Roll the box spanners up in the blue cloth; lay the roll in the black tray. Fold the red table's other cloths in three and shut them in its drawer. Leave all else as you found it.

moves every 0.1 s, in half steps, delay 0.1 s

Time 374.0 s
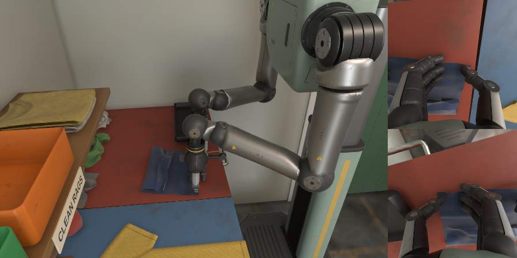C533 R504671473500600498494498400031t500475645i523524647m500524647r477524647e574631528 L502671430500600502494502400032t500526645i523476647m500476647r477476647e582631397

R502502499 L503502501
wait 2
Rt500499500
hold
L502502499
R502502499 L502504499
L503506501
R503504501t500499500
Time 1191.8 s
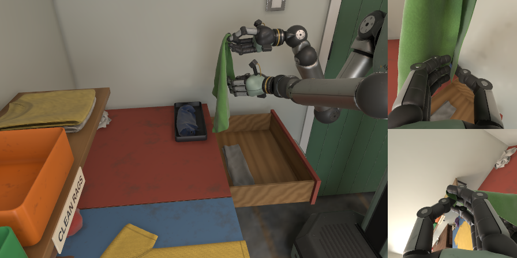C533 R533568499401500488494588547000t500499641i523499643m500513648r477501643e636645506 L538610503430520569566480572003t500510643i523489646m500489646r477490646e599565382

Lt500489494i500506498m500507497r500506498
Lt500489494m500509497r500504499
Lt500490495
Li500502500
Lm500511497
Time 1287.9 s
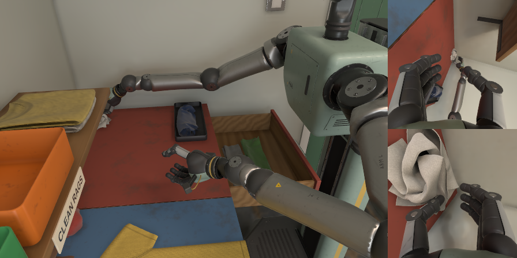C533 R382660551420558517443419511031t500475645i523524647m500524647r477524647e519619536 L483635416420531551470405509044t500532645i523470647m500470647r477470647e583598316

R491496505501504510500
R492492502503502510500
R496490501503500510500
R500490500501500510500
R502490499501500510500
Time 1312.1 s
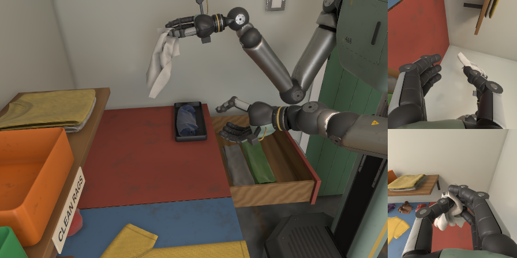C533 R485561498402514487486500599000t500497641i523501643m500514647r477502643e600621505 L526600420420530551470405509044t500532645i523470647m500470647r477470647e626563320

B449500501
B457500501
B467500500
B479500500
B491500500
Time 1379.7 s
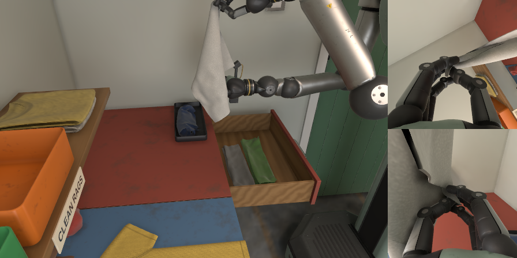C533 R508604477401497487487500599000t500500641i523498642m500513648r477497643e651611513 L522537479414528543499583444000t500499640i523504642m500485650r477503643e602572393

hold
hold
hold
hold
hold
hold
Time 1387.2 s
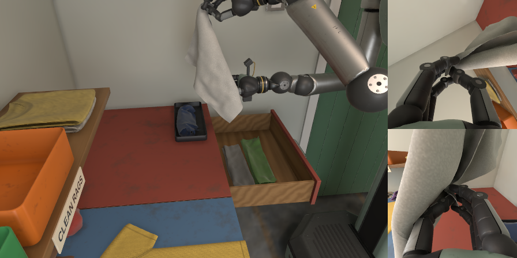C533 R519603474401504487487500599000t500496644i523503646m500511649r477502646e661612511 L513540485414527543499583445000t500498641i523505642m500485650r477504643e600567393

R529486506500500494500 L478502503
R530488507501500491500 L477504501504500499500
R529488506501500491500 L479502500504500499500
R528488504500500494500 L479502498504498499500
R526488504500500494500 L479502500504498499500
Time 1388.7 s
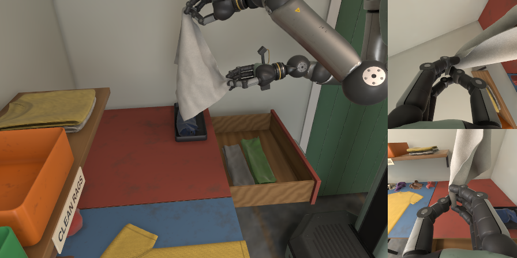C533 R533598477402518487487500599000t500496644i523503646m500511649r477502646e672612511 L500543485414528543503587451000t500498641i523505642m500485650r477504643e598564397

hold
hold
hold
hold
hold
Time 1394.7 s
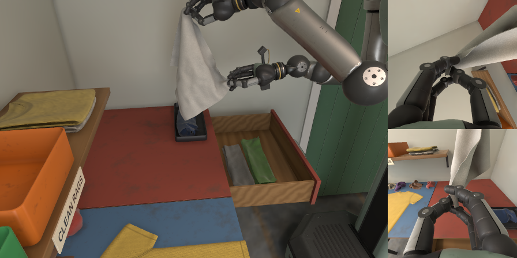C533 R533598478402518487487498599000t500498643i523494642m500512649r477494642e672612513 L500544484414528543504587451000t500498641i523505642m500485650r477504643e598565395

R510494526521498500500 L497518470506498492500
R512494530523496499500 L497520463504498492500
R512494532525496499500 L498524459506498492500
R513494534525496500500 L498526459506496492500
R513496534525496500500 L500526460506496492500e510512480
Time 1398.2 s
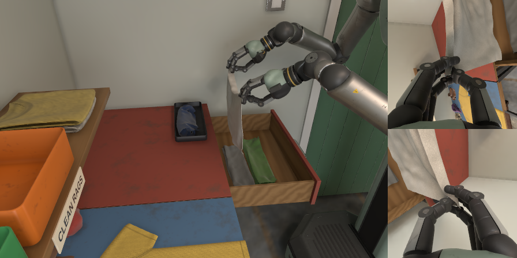C533 R539605528420560501440420502000t500500643i523494642m500512649r477494642e660604561 L544605459426559534552581472000t500498641i523505642m500485650r477504643e639599375

R504500499
hold
hold
hold
hold
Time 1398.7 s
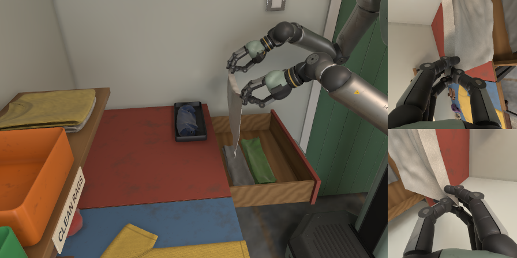C533 R539605528420560501440420501000t500500643i523494642m500512649r477494642e660604561 L545605459426559534552581472000t500498641i523505642m500485650r477504642e639599374

hold
hold
hold
hold
hold
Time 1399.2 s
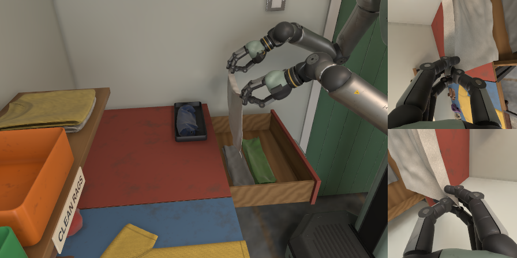C533 R539605528420560501440420501000t500500643i523494642m500512649r477494642e660604561 L545605459426559534552581472000t500498641i523505642m500485650r477504642e639599374

hold
hold
hold
hold
hold
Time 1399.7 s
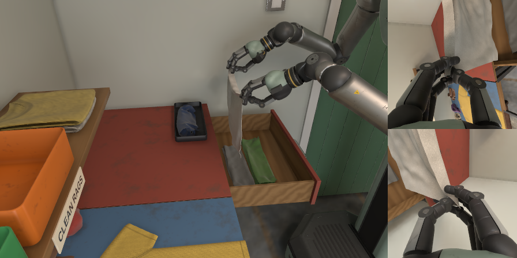C533 R539605528420560501440420501000t500500643i523494642m500512649r477494642e660604561 L545605459426559534552581472000t500498641i523505642m500485650r477504642e639599374

hold
hold
hold
hold
hold
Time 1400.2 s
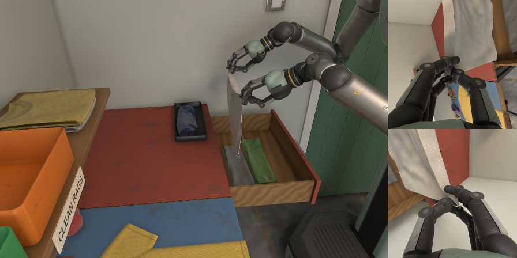C533 R539605528420560501440420501000t500500643i523494642m500512649r477494642e660604561 L545605459426559534552581472000t500498641i523505642m500485650r477504642e639599374

hold
hold
hold
hold
hold
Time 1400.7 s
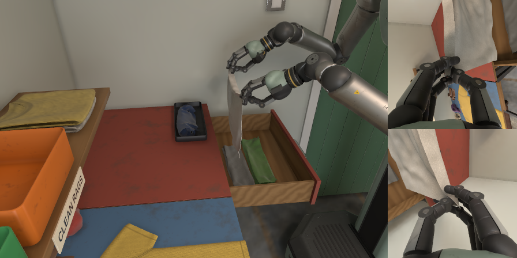C533 R539605528420560501440420501000t500500643i523494642m500512649r477494642e660604561 L545605459426559534552581472000t500498641i523505642m500485650r477504642e639599374

Lr500501500
hold
hold
hold
hold
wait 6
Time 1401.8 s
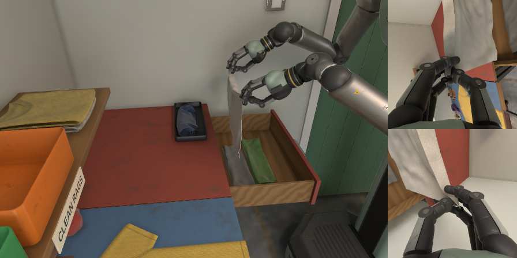C533 R539605528420560501440420501000t500500643i523494642m500512649r477494642e660604561 L545605459426559534552581472000t500498641i523505642m500485650r477505642e639599374

hold
hold
hold
hold
hold
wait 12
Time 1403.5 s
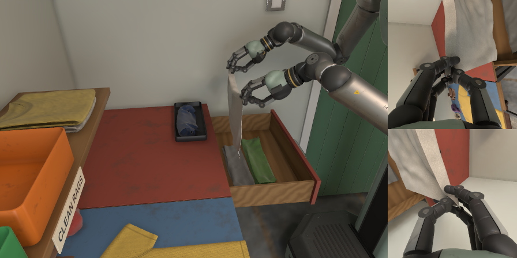C533 R539605528420560501440420501000t500500643i523494642m500512649r477494642e660604561 L545605459426559534552581472000t500498641i523505642m500485650r477505642e639599374

hold
hold
hold
hold
hold
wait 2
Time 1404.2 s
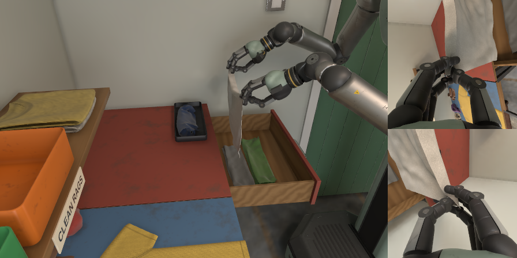C533 R539605528420560501440420501000t500500643i523494642m500512649r477494642e660604561 L545605459426559534552581472000t500498641i523505642m500485650r477505642e639599374

hold
hold
hold
hold
hold
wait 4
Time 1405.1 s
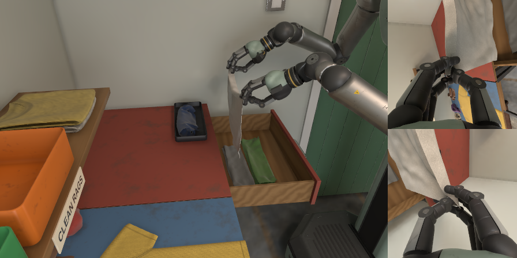C533 R539605528420560501440420501000t500500643i523494642m500512649r477494642e660604561 L545605459426559534552581472000t500498641i523505642m500485650r477505642e639599374

hold
hold
hold
hold
hold
hold
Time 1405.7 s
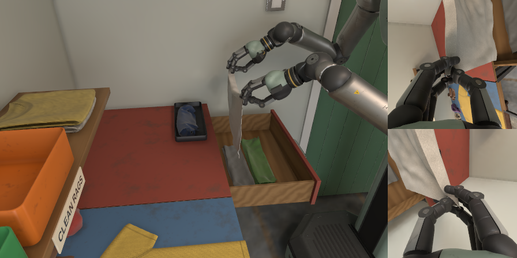C533 R539605528420560501440420501000t500500643i523494642m500512649r477494642e660604561 L545605459426559534552581472000t500498641i523505642m500485650r477505642e639599374

hold
hold
hold
hold
hold
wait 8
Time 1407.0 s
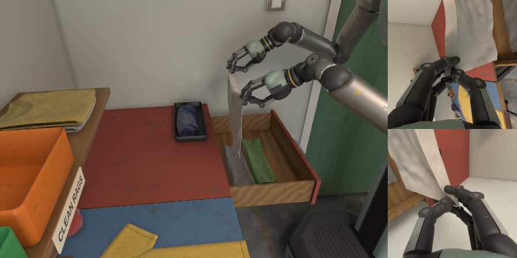C533 R539605528420560501440420501000t500500643i523494642m500512649r477494642e660604561 L545605459426559534552581472000t500498641i523505642m500485650r477505642e639599374

R500506500 L502506499499498498500
R500516500 L500516500499496498500
R499524503 L501526502499494498500
R499528504499500498500 L501530504499492498500
R499532504 L501532504501490497500
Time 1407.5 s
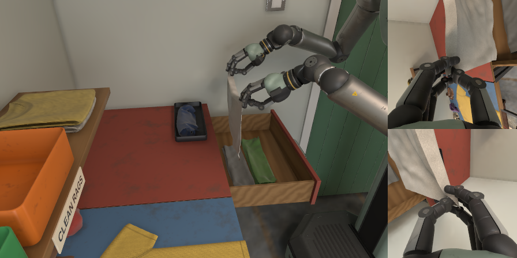C533 R539609528420560501440420501000t500500643i523494642m500512649r477494642e661602565 L544609459426560532554580473000t500498641i523505642m500485650r477505642e639599374

R499536504499500498500 L501536502501490497500
R497536505e499490517 L501538502499490498500
R497538505501500497500e498492515 L501538504499490498500
R497538505 L501538504501490497500
R499536503499500498500 L501538504501490497500
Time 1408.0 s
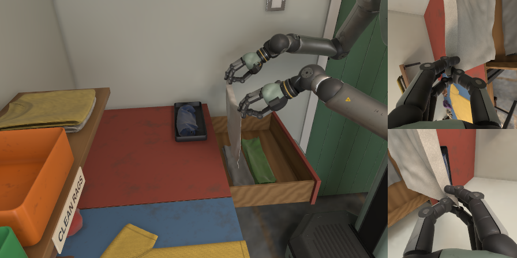C533 R538619530422562501438422501000t500500643i523494642m500512649r477494642e662600569 L544619461425562525558579479000t500498641i523505642m500485650r477505642e636597372

R499536504499500498500 L501538504499490498500
R497536505 L501538504499490496500
R497538503501500497500 L501538504501490496500
R498538501 L501536504501492497500e489498512
R498538501499500498500 L500538500499496498500e492500509
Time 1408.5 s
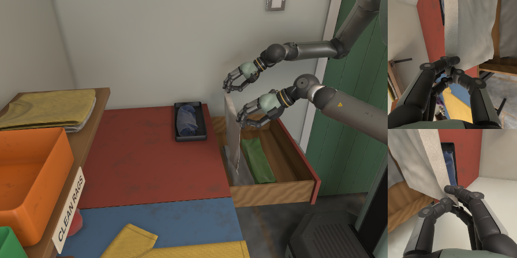C533 R536630531423564501436423501000t500500643i523494642m500513649r477494642e663600569 L544630462426564518562577484000t500498641i523505642m500485650r477505642e634596375

R500538500499500496500 L499538498499498496500e501504510
R499538498501500496500 L502540499501500496500
R499534498501500496500 L500536500501500496500
R499534498 L499536498499500496500
R499532498499500498500 L499530498
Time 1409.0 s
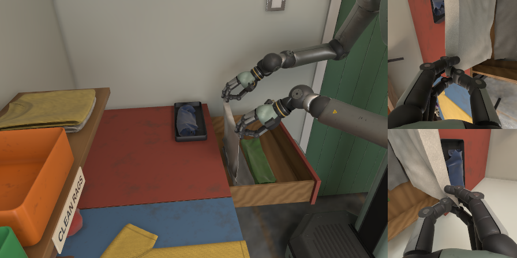C533 R536641531425566501434425501000t500500643i523494642m500513649r477494642e662600567 L543641462427567516565574486000t500498641i523505642m500485650r477505642e634597378

R502526499499500498500 L502526499499500498500
R502518499501500497500 L502520499
R502510499 L501510497
hold
hold
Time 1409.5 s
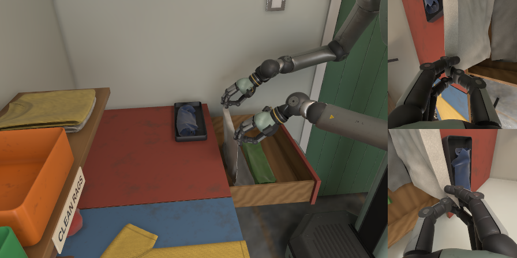C533 R535648532427568501432427501000t500500642i523494642m500513649r477494642e661601566 L543648462429568516567573485000t500498641i523505642m500485650r477505642e634598379

hold
hold
hold
hold
hold
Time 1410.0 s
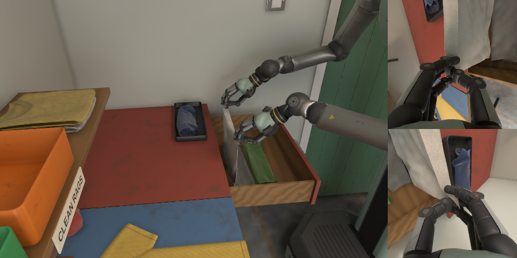C533 R535648532427568501432427501000t500500642i523494642m500513649r477494642e661601566 L543648462429568516567573485000t500498641i523505642m500485650r477505642e634598379

hold
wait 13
R508500498 L508500500
R512502498 L515502500499500498500
R518504498499500498500 L519506500
R521504500 L519506500
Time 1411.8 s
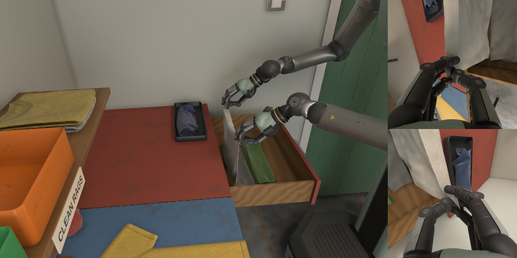C533 R536648531427568501432427501000t500500642i523494642m500513649r477494642e662601566 L544648462429569516567573485000t500498641i523505642m500485650r477505642e635598379

R523506499499500498500 L521508500499502498500
R523508501 L521508502
R523512501499498498500 L521512502
R521514500501498497500 L521514502499500498500
R519516500501500497500 L521516500
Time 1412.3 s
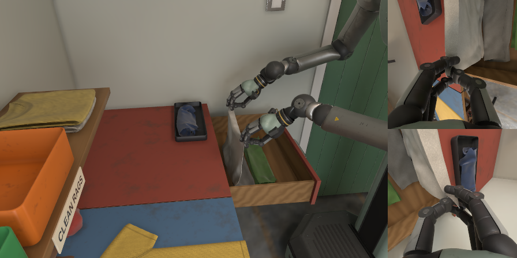C533 R542651532428569500431428501000t500500642i523494642m500513649r477494642e666600568 L549651463430570516568572484000t500498641i523505642m500485650r477505642e636599378

R519516500 L521516500501500497500
R521516500499500498500 L521518500
R521516500499500496500 L519516500499500498500e499500498
R521516500e506496505 L519516500
R519516500501500497500e506496506 L518516498499500498500
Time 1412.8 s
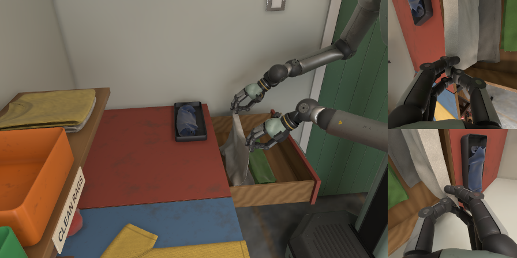C533 R547656532430571500429430501000t500500642i523494642m500513649r477494642e670600568 L554656463432571516569570484000t500498641i523505642m500485650r477505642e638600378

R519516500 L521518500499500496500
R519518500499500498500 L521518500
R521516500499500498500 L521516500
R521516502 L521516500499500498500
R521516500501500497500 L519516500
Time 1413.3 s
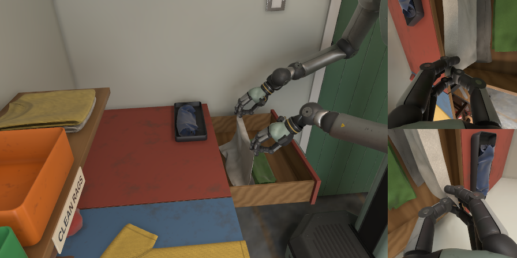C533 R552661533431573500427431501000t500500642i523494642m500513649r477494642e673599569 L559661464433573515571569484000t500498641i523505642m500485650r477505642e639600378

R519516500 L519516500
R519516500 L521516500
R519516500499500498500 L521516500499500498500
R519514500 L519514500
R517512501 L517512501
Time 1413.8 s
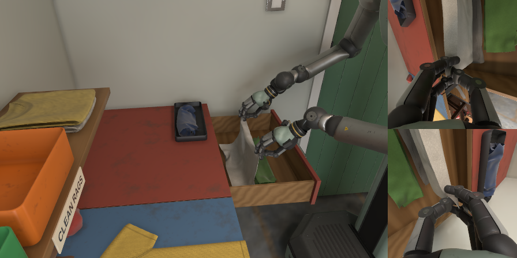C533 R557666533433574500426433501000t500500642i523494642m500513649r477494642e675599569 L564666464434574515572568483000t500498641i523505642m500485650r477505642e641601378

R515510500 L513510500
R512508498 L510508499501500497500
L508504500
hold
hold
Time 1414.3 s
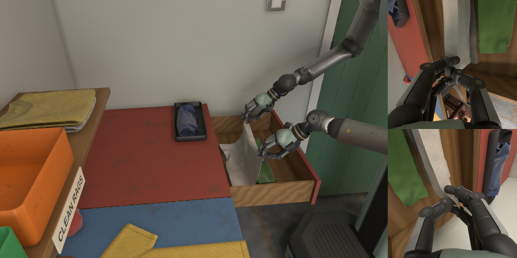C533 R560669533433574500426433501000t500500642i523494642m500513649r477494642e677598569 L567668464435575515573566483000t500498641i523505642m500485650r477505642e642602378

hold
R502498499
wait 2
R496500499 L495502497
R489502499501500497500 L489504497
R484504497 L484504497
R480506496 L480504498500498500500
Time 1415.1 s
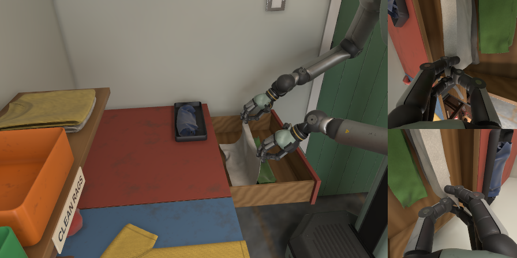C533 R558669533433575501425433501000t500500642i523494642m500513649r477494642e676599569 L565669464435575515573566483000t500498641i523505642m500485650r477505642e642602379

R478508496499500498500 L478506496
R476506497 L476508497
R477508499501500497500 L475508495
R478510496 L474508496499500498500
R478510496 L475510495e485496513
